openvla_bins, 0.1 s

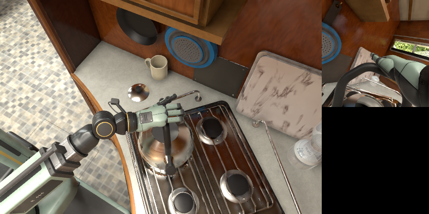R 41 35 845, 65 16 74, 74 -33 -58, 0, tips 65 96 80, 23 80 105, 5 83 111, -13 78 106. Camera 971, -3 -49 -87

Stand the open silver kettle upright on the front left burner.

128 125 124 128 128 128 0 128 128 128 128 128 128 128 128 128 128 128 128
